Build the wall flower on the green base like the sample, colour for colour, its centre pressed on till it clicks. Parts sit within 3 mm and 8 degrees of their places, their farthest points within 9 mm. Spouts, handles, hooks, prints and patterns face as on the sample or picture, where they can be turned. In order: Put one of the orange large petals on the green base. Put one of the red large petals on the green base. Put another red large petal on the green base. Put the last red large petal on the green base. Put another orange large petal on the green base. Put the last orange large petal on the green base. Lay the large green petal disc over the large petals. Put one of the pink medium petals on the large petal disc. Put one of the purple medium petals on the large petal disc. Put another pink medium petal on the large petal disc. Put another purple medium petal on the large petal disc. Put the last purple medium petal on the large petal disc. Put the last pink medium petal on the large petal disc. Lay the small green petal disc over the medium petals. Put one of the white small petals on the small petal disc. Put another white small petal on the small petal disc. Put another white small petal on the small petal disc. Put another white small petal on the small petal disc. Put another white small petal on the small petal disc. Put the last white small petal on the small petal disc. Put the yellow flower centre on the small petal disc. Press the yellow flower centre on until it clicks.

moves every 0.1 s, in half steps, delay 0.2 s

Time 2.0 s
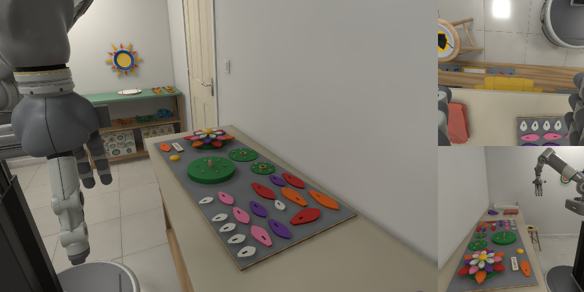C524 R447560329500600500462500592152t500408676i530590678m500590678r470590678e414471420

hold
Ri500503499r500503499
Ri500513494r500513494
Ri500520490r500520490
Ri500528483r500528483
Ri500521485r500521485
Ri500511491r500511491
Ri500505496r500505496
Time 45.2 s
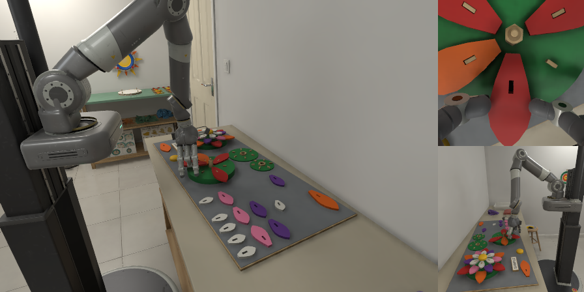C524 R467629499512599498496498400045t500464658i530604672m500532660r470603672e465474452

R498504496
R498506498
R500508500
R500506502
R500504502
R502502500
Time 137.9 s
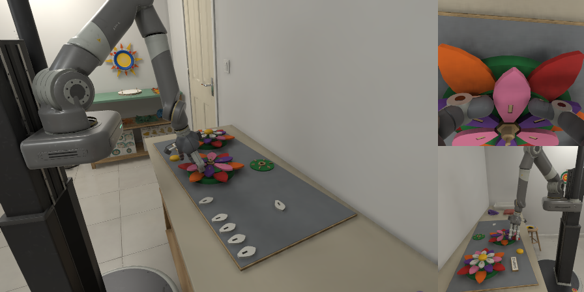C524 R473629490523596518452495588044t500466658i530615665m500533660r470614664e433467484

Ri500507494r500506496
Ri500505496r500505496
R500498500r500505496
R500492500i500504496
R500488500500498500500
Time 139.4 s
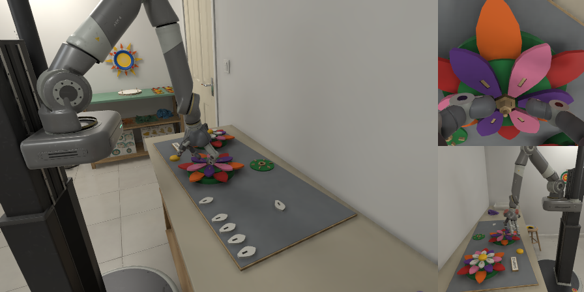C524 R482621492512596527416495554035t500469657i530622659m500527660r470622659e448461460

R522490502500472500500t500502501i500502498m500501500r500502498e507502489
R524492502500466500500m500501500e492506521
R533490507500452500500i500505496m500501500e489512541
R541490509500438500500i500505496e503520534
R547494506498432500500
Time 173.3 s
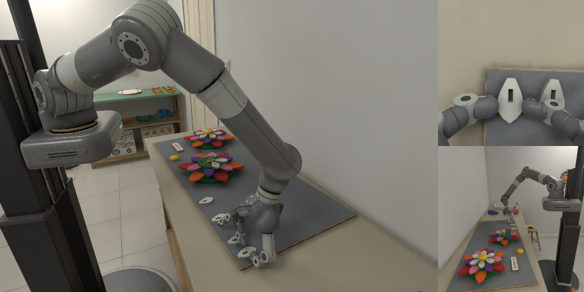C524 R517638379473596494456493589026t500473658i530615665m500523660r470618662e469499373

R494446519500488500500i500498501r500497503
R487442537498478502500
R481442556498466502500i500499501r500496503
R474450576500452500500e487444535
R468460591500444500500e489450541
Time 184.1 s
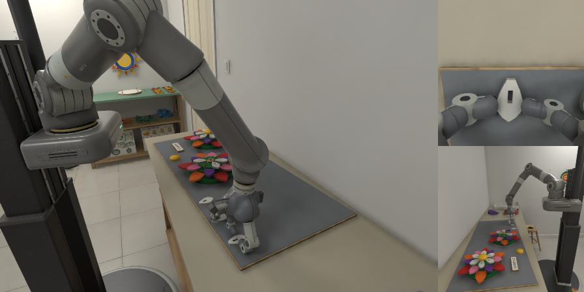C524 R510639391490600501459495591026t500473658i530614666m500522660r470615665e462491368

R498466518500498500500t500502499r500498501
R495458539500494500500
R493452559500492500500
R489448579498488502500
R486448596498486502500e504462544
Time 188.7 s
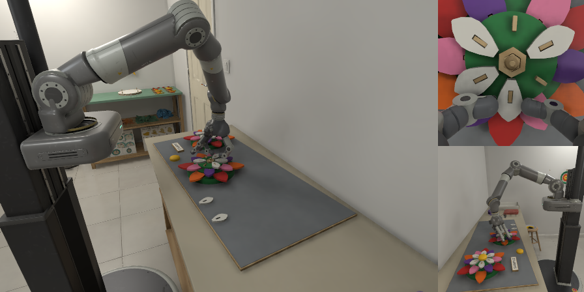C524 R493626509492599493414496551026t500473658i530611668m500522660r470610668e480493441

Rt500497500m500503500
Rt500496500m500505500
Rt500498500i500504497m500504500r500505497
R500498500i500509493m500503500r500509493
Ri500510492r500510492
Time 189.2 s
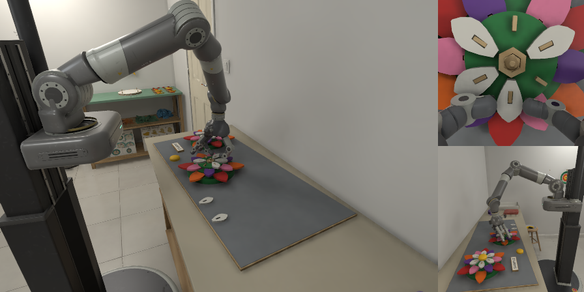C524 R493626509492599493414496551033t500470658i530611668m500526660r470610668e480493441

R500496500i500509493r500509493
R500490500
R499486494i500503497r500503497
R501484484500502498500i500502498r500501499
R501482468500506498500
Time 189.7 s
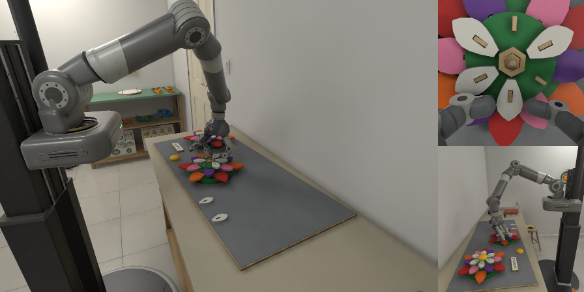C524 R493625509492599493414496551035t500469658i530623659m500528660r470624658e479492440

R502476448502508500500
R503478421502512500500e492466430
R506484401502518500500
R506496385502520500500
R506508377504522498500
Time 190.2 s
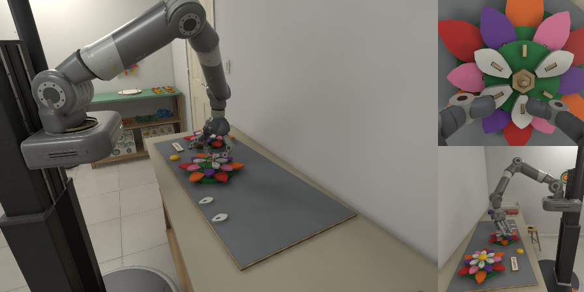C524 R494619494492600495418497558035t500469658i530624657m500528660r470625657e477483426

R506514375504522498500
R505518373502522498500e477486416
R505522373502522498500
R505524373502522498500
R506526375502522498500
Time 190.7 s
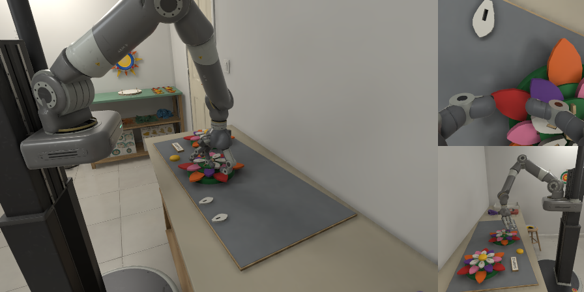C524 R496623457494600500434496575035t500469658i530624657m500528660r470624657e470477402

R506526377502522498500
R506524385502520498500
R504522399502516498500e477508440
R501520422502514498500e482510451
R501518444500510498500e489510469
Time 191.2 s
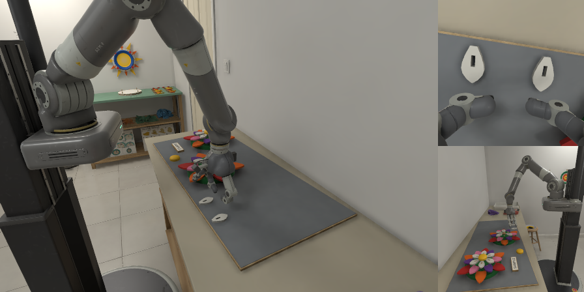C524 R497630424497600504449495586035t500469658i530624657m500528660r470624657e463477384

R501514466498506498500
R503508484
R502504496
R500502500500500500500
hold
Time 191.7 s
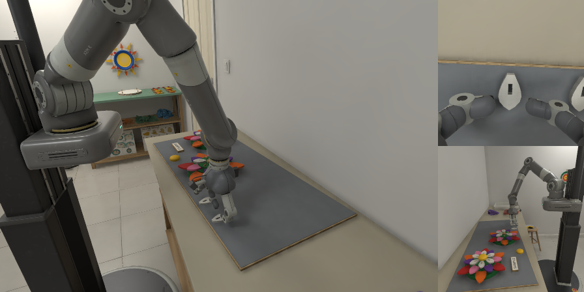C524 R498633416498600504454496589035t500469658i530624657m500528660r470624657e462479379

hold
R500508502
R500518502
R500522500500498500500
R500518500
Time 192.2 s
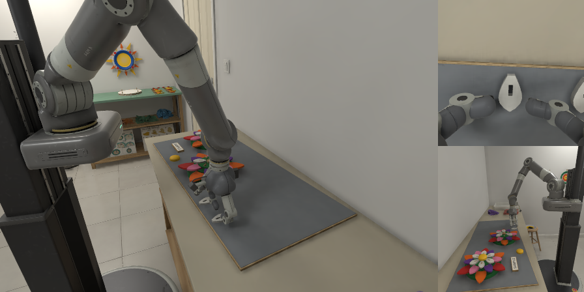C524 R498636416498600504454495589035t500469658i530624657m500528660r470624657e463481379

R500512502
R500508500t500505500m500495500
R500506500
R498504500t500505500m500495500
Rt500503500m500495500
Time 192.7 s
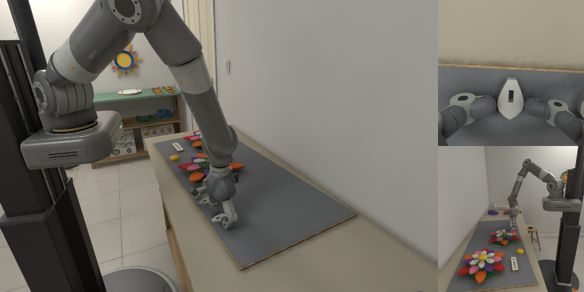C524 R498639416498600504453495588027t500473658i530624657m500524660r470624657e465483380

Rt500498500m500499500
R500500500t500500499i500497503m500497498r500497503
Ri500493506r500493506
Rt500502499m500497499r500493506
hold
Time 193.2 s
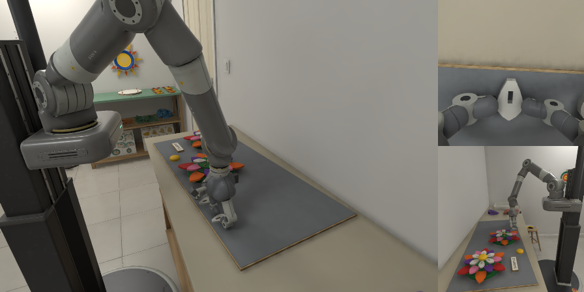C524 R498639416498600504453496588026t500473658i530622659m500522660r470622659e465483380

R500498500i500495503r500496503
R500488500i500495504r500496503
R500476502i500494504m500497499r500496503
R498462504500506500500
R497450510500512500500
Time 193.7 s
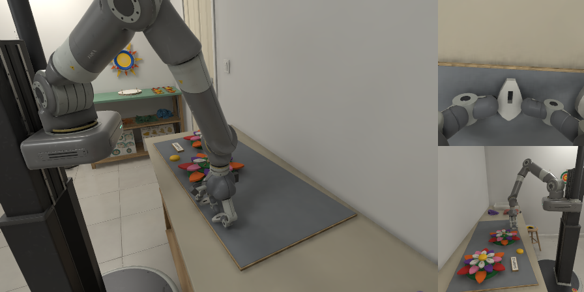C524 R498636416498600504453495588026t500473658i530614666m500522660r470615665e464481380

R494442523500522500500
R491442533500534500500r500498501
R490450545500546502500
R489460555500556502500
R485478561500564502500r500499501e501472554
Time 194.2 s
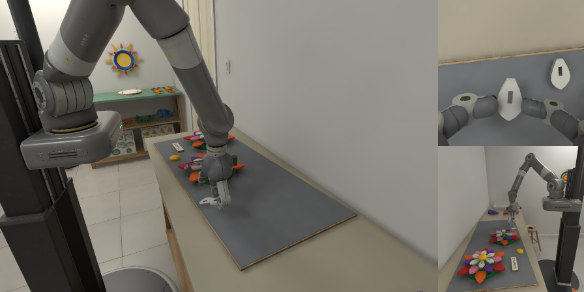C524 R496620425499600504484496599026t500473658i530611668m500522660r470612667e457469385

R485492565500566500500e509480561
R485500565500566500500
R485500563500566502500
R483500566500568502500
R483500566500568500500
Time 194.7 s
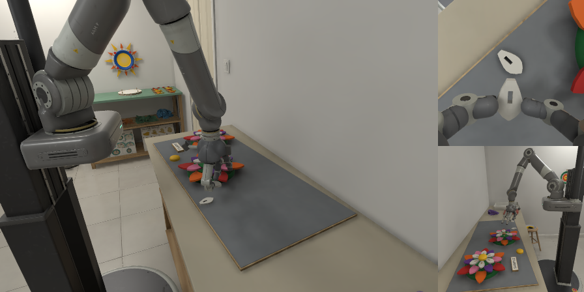C524 R492619441501600504540496591026t500473658i530611668m500522660r470611668e459463404

R485500565500568500500
R483500566500568500500
R485498563502568500500
R485498565502568500500
R483500566500566500500
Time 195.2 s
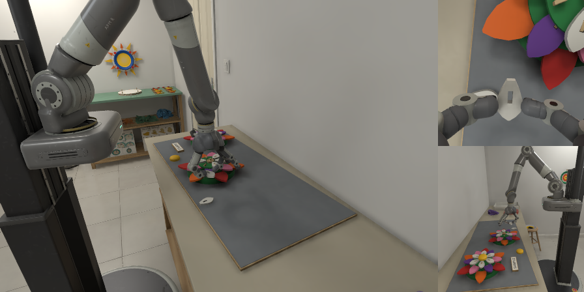C524 R488619459503600503588496547026t500473658i530611668m500522660r470611668e458460426

R485502565500566500500
R485502565502566500500e487504563
R485504563502566500500e487506561
R487508555500560500500
R488512551500552500500
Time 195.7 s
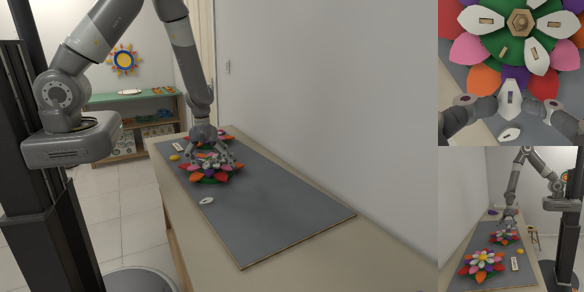C524 R484619477504600501599496485026t500473658i530611668m500522660r470611668e454460446

R489512541502540500500
R493510531502530500500
R495508516500520500500
R499506508500510500500
hold
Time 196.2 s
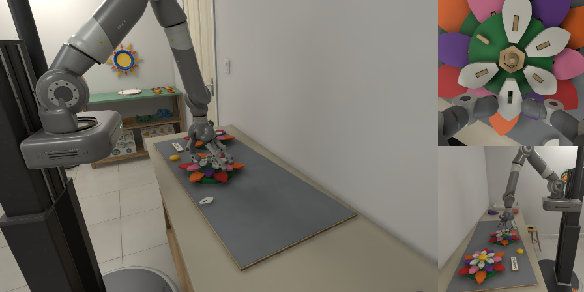C524 R481622487504600500587497450026t500473658i530611668m500522660r470611668e452463457

hold
hold
hold
R500500496
R499502492
R499504494
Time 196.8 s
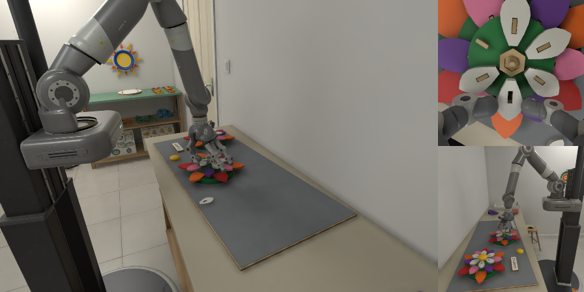C524 R481622488504600500586497449026t500473658i530611668m500522660r470611668e452463458

R500504498
R500504500
R500506500
R498506500
R498504502
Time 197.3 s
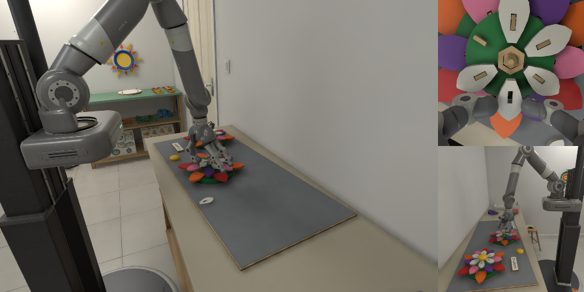C524 R481624487504600500586497449026t500473658i530611668m500522660r470611668e453464458

hold
R502502502
R502504502
R500506500
R498506500
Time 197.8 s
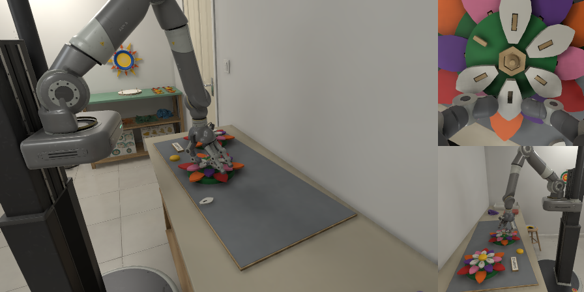C524 R481625487504600500586497449026t500473658i530611668m500522660r470611668e453465459

R500504500
R500502498
hold
R500500500
hold
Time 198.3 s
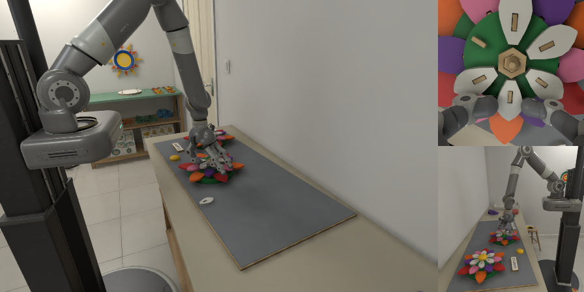C524 R481626487504600500586497449026t500473658i530611668m500522660r470611668e453465459

Rm500498499
Rt500501500m500499500
R500498500t500499500m500501500
Rt500497500m500502500
Rt500496500m500504500
Rt500497500i500506496m500505500r500506495
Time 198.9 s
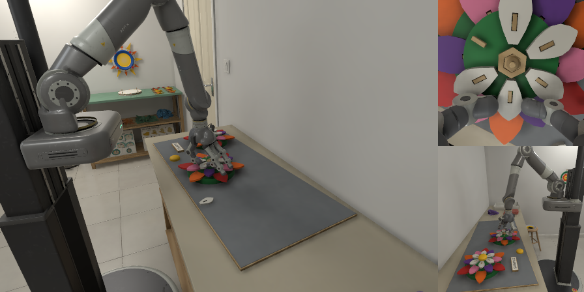C524 R481626487504600500586497449027t500473658i530611668m500522660r470611668e453465459

Rt500499500i500510493r500510492
Ri500511492r500511492
R500498498i500508494r500508494
R500494498i500504496r500505496
R500488498i500502498
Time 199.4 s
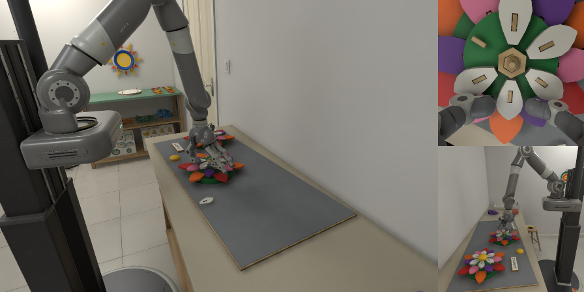C524 R481626487504600500586497449035t500470658i530623659m500528660r470622659e453465459

R499488492498502500500i500503497r500501499
R500490482496506502500i500503497
R505488465494512502500i500505496
R508488447490518505500
R508494427489524507500i500503497r500502498
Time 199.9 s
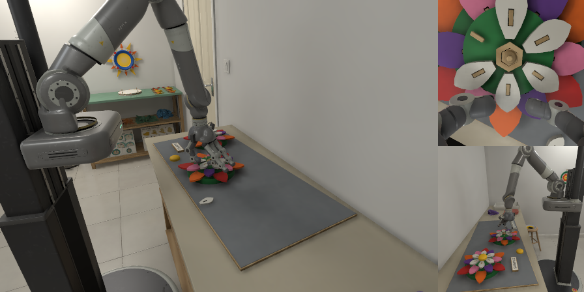C524 R481622483503600497584496445035t500470658i530622660m500528660r470623658e452463457

R511504411487528509500e520506470
R513516397483532511500e534518469
R513526391483534513500
R512532403485532513500r500503497
R509532419489526511500
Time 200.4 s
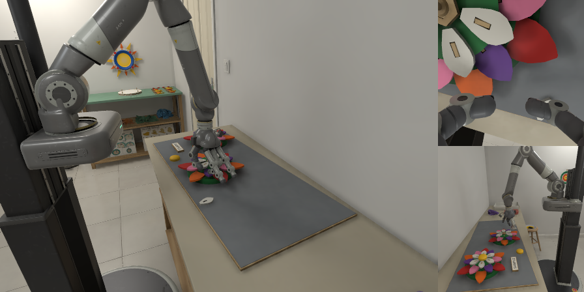C524 R484624460492599486568495427035t500470658i530624657m500528660r470623659e458465449

R509530439491520509500
R504526457495514506500
R504518476496508502500
R501512490
R500506498
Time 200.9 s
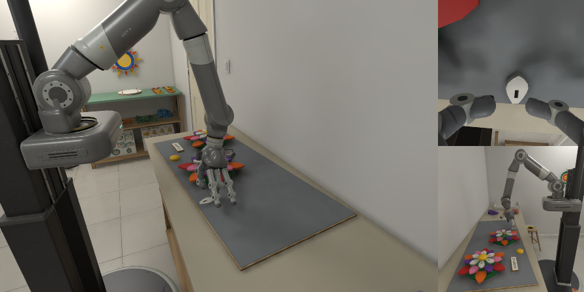C524 R486632442480596481552494415035t500470658i530624657m500528660r470622659e467473444

R500502500
hold
hold
R500508498500498500500
R500518496500496500500
R500520496500496500500
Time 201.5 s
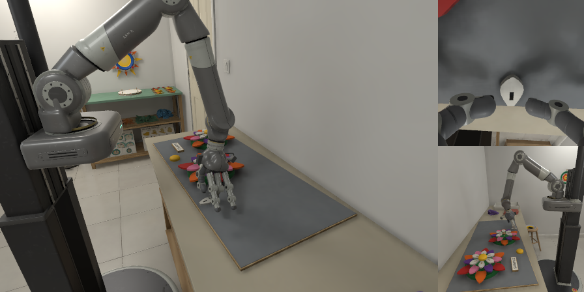C524 R486634441480596480553493415035t500470658i530624657m500528660r470622659e468474445

R500516496500496500500
R500512498
R500510500t500505500m500495500r500502498
R500506500
Rt500505500m500495500
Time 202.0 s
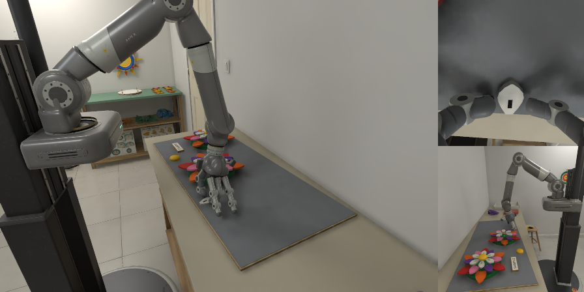C524 R486638441481596479555493417035t500470658i530624657m500528660r470622659e470478446

Rt500503500m500495500
Rt500498500m500499500
Rt500500499i500497503m500496498r500501499
Ri500493506r500499501
Rt500502499i500493506m500496498r500498502
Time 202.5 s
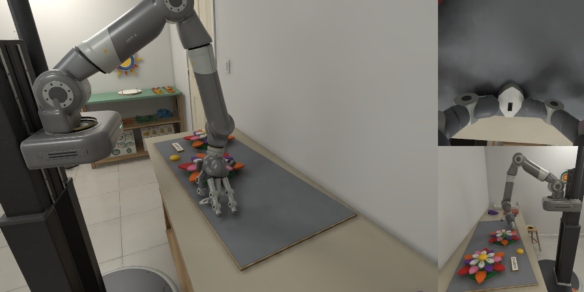C524 R486638440481596479555493417026t500473658i530624657m500522661r470621660e470478446

Rr500498502
R500498500i500495504r500498502
R500490500
R498478500r500499501
R499462508500496500500
